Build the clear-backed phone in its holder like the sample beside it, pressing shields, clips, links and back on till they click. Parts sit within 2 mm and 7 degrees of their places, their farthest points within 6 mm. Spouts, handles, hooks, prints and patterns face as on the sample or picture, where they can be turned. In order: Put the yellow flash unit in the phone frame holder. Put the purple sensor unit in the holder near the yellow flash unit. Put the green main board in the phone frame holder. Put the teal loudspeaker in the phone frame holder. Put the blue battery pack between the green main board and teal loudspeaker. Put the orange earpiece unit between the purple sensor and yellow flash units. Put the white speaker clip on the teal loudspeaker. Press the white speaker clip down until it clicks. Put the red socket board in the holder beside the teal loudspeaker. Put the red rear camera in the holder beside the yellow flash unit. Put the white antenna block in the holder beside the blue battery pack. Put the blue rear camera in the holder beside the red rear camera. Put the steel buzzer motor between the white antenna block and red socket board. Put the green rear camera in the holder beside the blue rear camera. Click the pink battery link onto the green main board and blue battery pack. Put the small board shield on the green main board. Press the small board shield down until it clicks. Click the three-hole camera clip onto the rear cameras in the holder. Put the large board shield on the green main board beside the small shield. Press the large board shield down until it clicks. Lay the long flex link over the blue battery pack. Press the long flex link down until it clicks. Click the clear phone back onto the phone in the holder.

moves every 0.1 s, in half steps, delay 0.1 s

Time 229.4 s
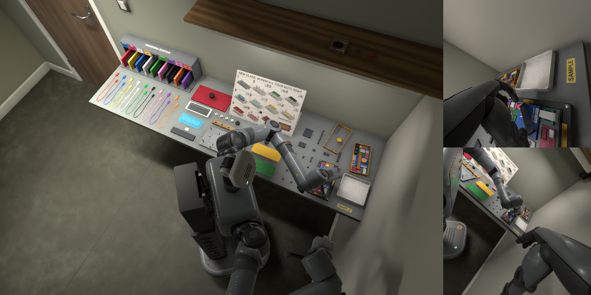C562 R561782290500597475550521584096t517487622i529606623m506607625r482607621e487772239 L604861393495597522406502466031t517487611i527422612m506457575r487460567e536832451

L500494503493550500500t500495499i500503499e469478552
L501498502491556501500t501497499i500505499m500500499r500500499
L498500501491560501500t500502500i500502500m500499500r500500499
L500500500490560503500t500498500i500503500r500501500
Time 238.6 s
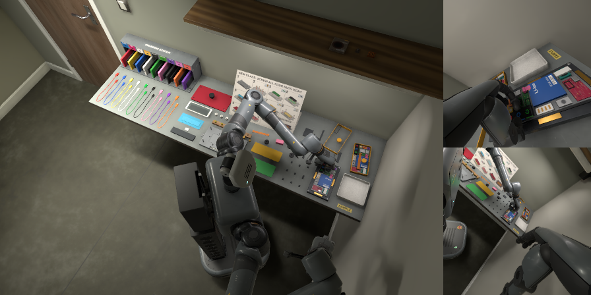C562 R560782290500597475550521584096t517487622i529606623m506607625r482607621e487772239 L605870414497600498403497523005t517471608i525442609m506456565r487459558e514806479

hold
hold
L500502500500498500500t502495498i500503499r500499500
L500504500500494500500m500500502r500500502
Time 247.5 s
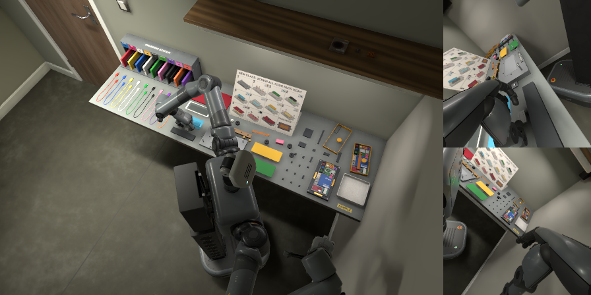C562 R560782290500597475550521584096t517487622i529606623m506607625r482607621e487772239 L420872485500600500404500528018t517477608i526430609m506456575r487460566e465772478

L500514500
L500514500
L500512500
L500508500
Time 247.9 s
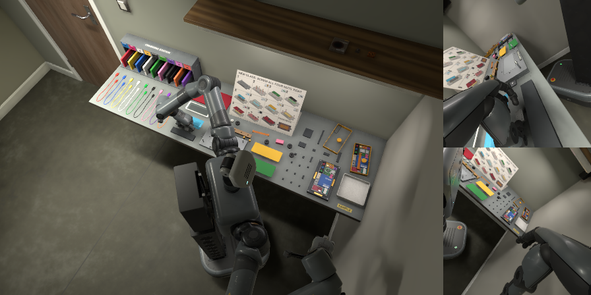C562 R560782290500597475550521584096t517487622i529606623m506607625r482607621e487772239 L420875485500600500404500528018t517477608i526430609m506456575r487460566e464773479

L500506500
L500504500
hold
hold
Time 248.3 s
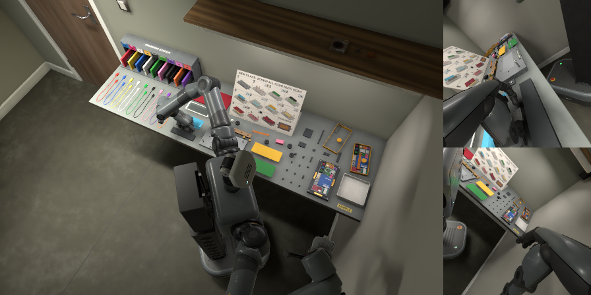C562 R560782290500597475550521584096t517487622i529606623m506607625r482607621e487772239 L420876485500600500404500528018t517477608i526430609m506456575r487460566e464774479

Lt500497500i500503500
Lt500495500i499505500
hold
Li499505500
Lt500498500i499505500
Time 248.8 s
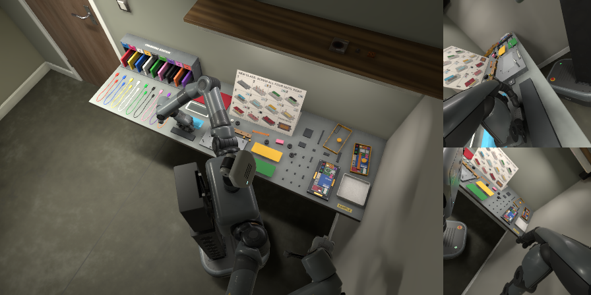C562 R560782290500597475550521584096t517487622i529606623m506607625r482607621e487772239 L420876485500600500404500528012t517473608i526435609m506456575r487460566e464774479

Li499505500
Lt500502499i500501499
Lt501499498i500502498m500500499r500500499
Lt501497498i500503498m500500497r500500497
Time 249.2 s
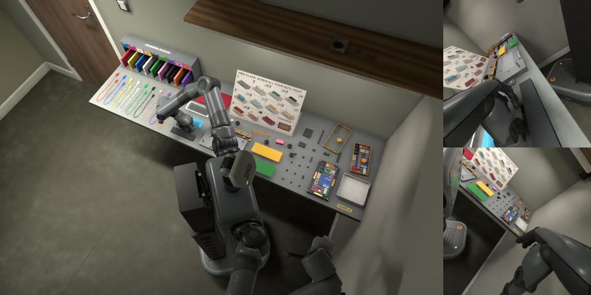C562 R560782290500597475550521584096t517487622i529606623m506607625r482607621e487772239 L420876485500600500404500528009t517473608i525438609m506456575r487460566e464774479

Lt501496499
Lm500500497r500500497
Lt500497499m500500497r500500497
Lm500500497
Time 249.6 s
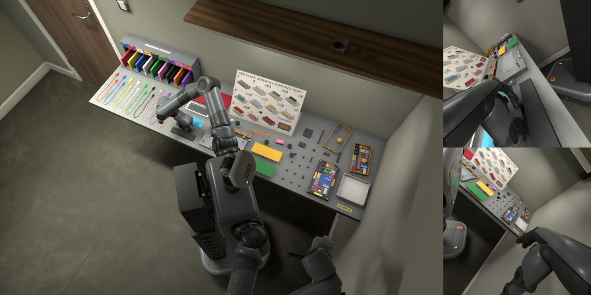C562 R560782290500597475550521584096t517487622i529606623m506607625r482607621e487772239 L420876485500600500404500528009t517472608i525438609m506456572r487460563e464774479

Lm500500497r500500497
L500498500
L502492499i500504498m500500497r500499498
L506478498
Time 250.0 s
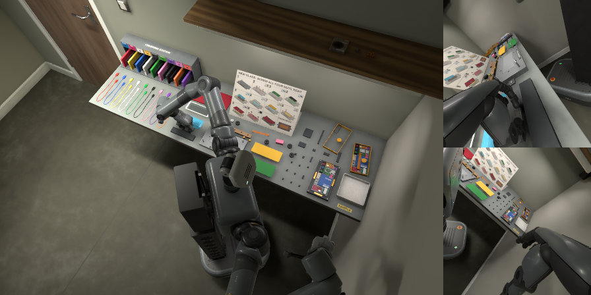C562 R560782290500597475550521584096t517487622i529606623m506607625r482607621e487772239 L420876485500600500404500528009t517472608i525438609m506456568r487460560e464774479

L513462498499500498500
L531450495494498495500
L552444490489496491500
L574446486479496485500
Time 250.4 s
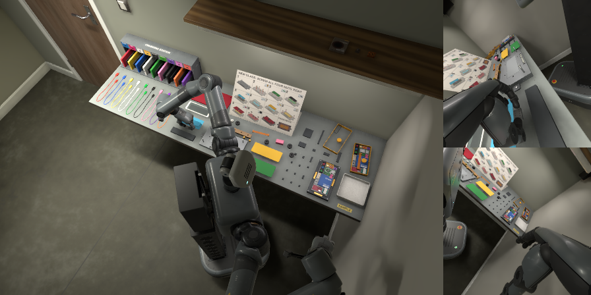C562 R560782290501597475550521584096t517487622i529606623m506607625r482607621e487772239 L423869484502600499404502527009t517472608i525438609m506456566r487459559e467768477

L588454485473498480500
L597464484472498478500
L600472482474498477500
L602476480475500479500
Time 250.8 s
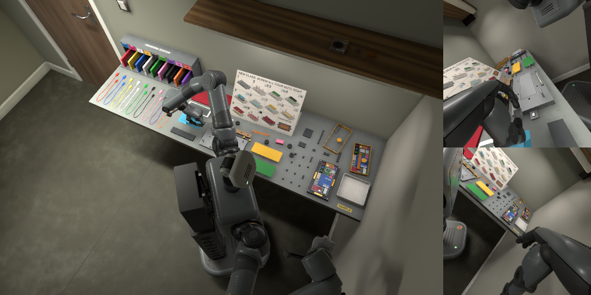C562 R560782290500597475550521584096t517487622i529606623m506607625r482607621e487772239 L441859481514597482404518523009t517472608i525438609m506456566r487459559e472759474

L604480479475502479500
L602484478478502479500
L602486478479502481500
L603488475481504484500
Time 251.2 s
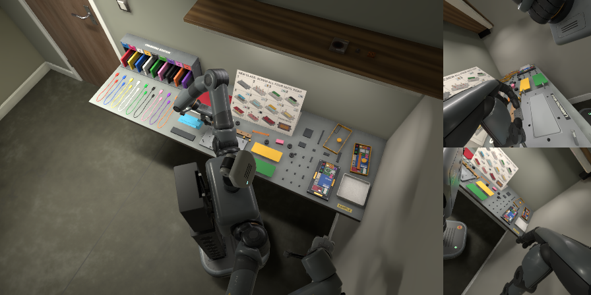C562 R560782290500597475550521584096t517487622i529606623m506607625r482607621e487772239 L464854476528590466409536519009t517472608i525438609m506456566r487459559e475753470

L602490473484506485500
L603490472484506485500
L604492469484506485500
L601494469485506489500
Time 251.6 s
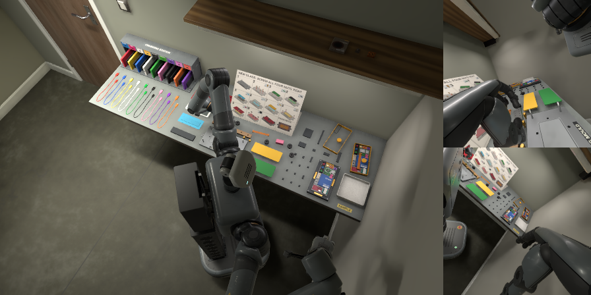C562 R560782290500597475550521584096t517487622i529606623m506607625r482607621e487772239 L487851469536580453414548517009t517472608i525438609m506456566r487459559e476750467

L601494466486506491500
L603496465489506491500
L602498463491506491500
L599498460491504494500
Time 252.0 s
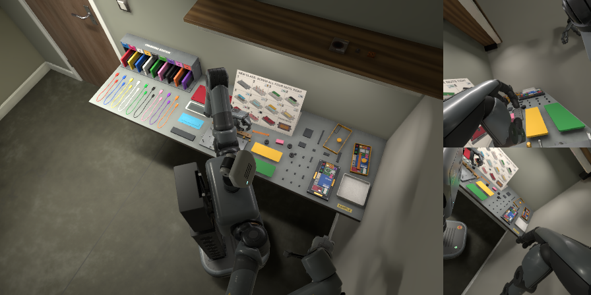C562 R560782290500597475550521584096t517487622i529606623m506607625r482607621e487772239 L509850462539572443419556516009t517472608i525438609m506456566r487459559e476749467

L600500457492504496500
L599504456496504498500
L598506454499504498500
L598508451501504502500
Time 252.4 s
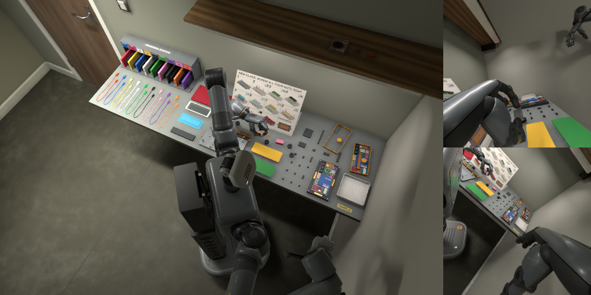C562 R560782290500597475550521584096t517487622i529606623m506607625r482607621e487772239 L531850453538567437421560516009t517472608i525438609m506456566r487459559e474751469

L598510451502502503500
L597512450506500505500
L594514446510500507500
L594516446515500511500
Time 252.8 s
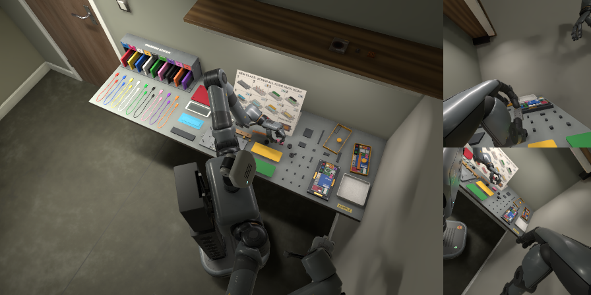C562 R560782290500597475550521584096t517487622i529606623m506607625r482607621e487772239 L552852442535569437420558519009t517472608i525438609m506456566r487459559e473759474

L597518447519498513500
L597520447525496517500
L593520447527496517500
L568516453524498512500e517594527
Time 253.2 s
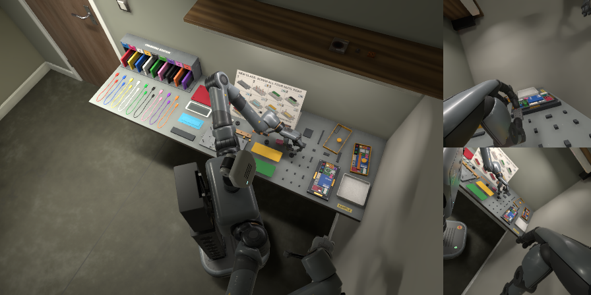C562 R560782290501597475550521584096t517487622i529606623m506607625r482607621e487772239 L573856430527580446415546525009t517472608i525438609m506456566r487459559e474773481

Re498500501 L537506476516498508500e493588515
L521502495512496506500e485582506
L520500500511496505500e487582502
L524502495511498505500
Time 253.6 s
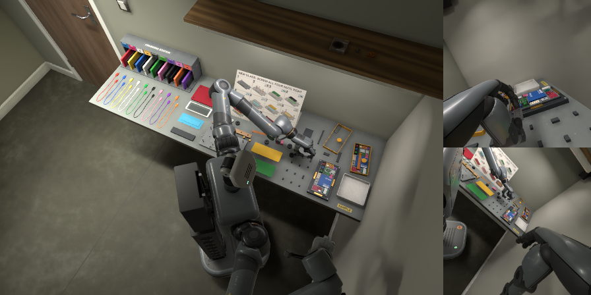C562 R561782290500597475550521584096t517487622i529606623m506607625r482607621e487772239 L583858424521588457411536529009t517472608i525438609m506456566r487459559e475791484

L526506491509498506500
L525504487509498506500
L522504486511498505500
L533504481519496509500
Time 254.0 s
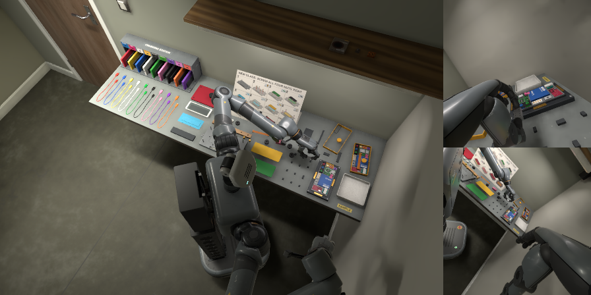C562 R561782290500597475550521584096t517487622i529606623m506607625r482607621e487772240 L588858422518591464410530530009t517472608i525438609m506456566r487459559e477805484

L561510465533494518500
L585514451544492523500
L590520447542494521500
L573524454532496517500
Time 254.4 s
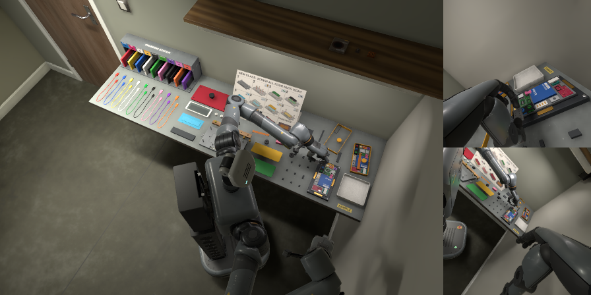C562 R560782290501597475550521584096t517487622i529606623m506607625r482607621e487772240 L599861416508599485406512532009t517472608i525438609m506456566r487459559e497820480

L546526472519496509500
L525526487
L509520496
L503510500
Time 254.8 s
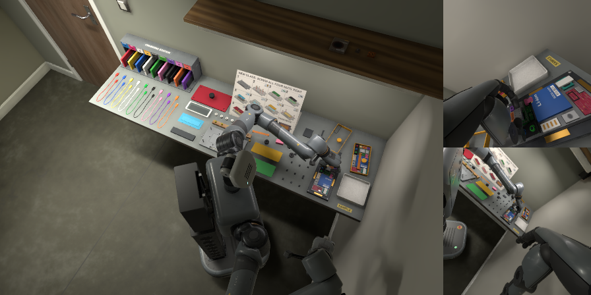C562 R560782289500597475550521584096t517487622i529606623m506607625r482607621e486772239 L611866409499600500405499530009t517472608i525438609m506456566r487459559e516826472

hold
hold
hold
hold
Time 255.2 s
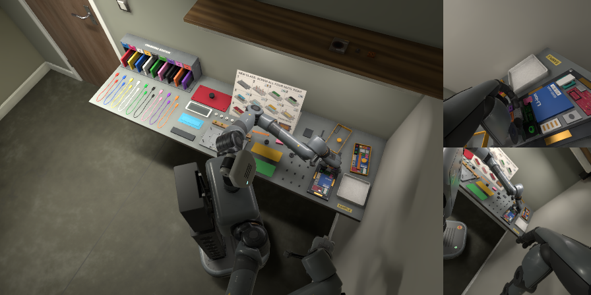C562 R560782290500597475550521584096t517487622i529606623m506607625r482607621e487772239 L611868409500600500405500530009t517472608i525438609m506456566r487459559e516827471

hold
L502504499500502503500
L500508497
L499508498
L500508500
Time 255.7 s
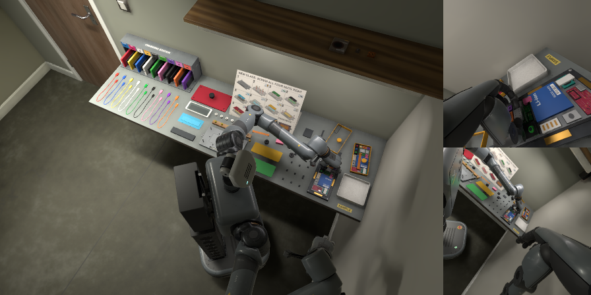C562 R560782290500597475550521584096t517487622i529606623m506607625r482607621e487772240 L611869409499600500405499531009t517472608i525438609m506456566r487459559e516827471

L500506500
hold
hold
L500502500t501499499i500502499
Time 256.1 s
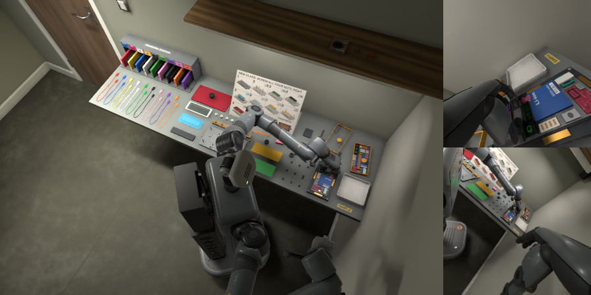C562 R560782290500597475550521584096t517487622i529606623m506607625r482607621e487772239 L611870409499600500405499531009t517472608i525438609m506456566r487459559e516827471

Lt500500499i500500501
Lt500501500i500499500
Lt500502500i500498500
Lt500503501i500497500
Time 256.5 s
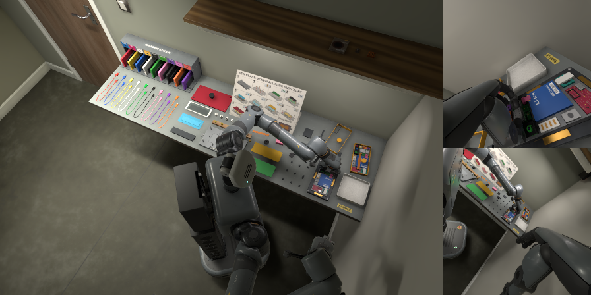C562 R560782290500597475550521584096t517487622i529606623m506607625r482607621e487772239 L611870409499600500405499531010t517473608i525438609m506456566r487459559e516827471

L500502500t500502500
Li500497501
Lt500502500
Li500497501
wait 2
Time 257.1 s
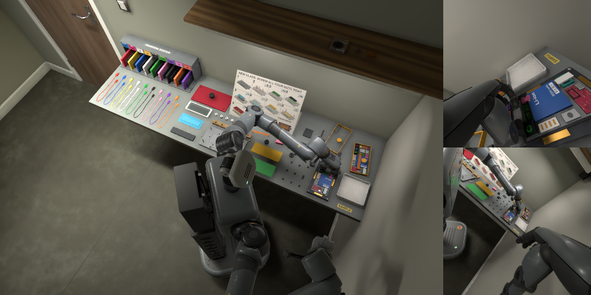C562 R560782290500597475550521584096t517487622i529606623m506607625r482607621e487772240 L611870409499600500405499531014t517476607i526435608m506456566r487459559e516827471

hold
L500490500500504500500t499501501i500498501
L499480498499510498500
L500476497499522496500t500499500m500500502r500500502
L498484494498536497500m500500505r500501505
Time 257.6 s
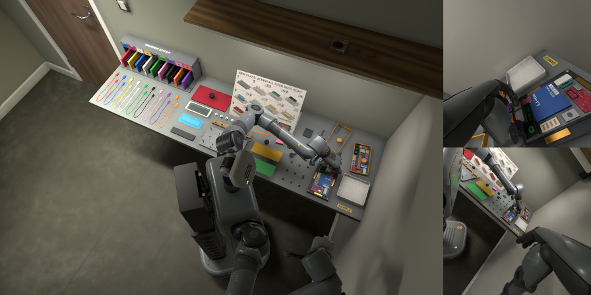C562 R561782290500597475550521584096t517487622i529606623m506607625r482607621e487772240 L611867409499600500407500536015t516476608i526433609m506456566r487459559e516826471

L499492491498550497500m500500506r500501506
L500496493496556495500m500500506r500501505
L500498493495558494500t500499500m500500504r500500503
L500500493494558495500
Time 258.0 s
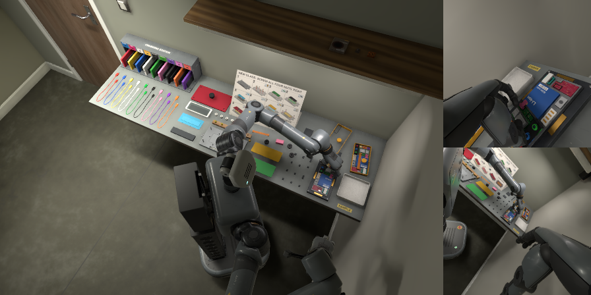C562 R560782290500597475550521584096t517487622i529606623m506607625r482607621e487772239 L611865407502600497426504568014t517475608i526433609m506456573r487460565e517821473

L499500491494560495500m500500501r500500501
L499500491495560496500m500500501
L499500491493560497500
L500500490493558497500
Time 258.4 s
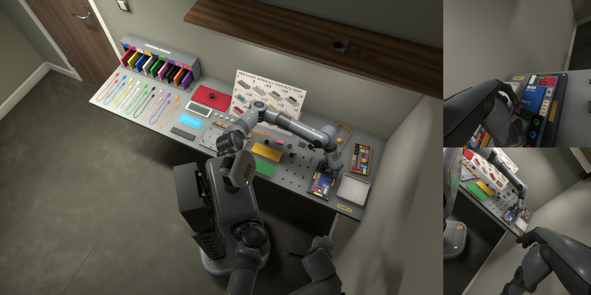C562 R560782290501597475550521584096t517487622i529606623m506607625r482607621e487772239 L611865405504600491463509592014t517474608i526433609m506456575r487460566e521820471

L499504491494552499500
L500506493496544501500
L500510497497530500500
L499510498500516500500
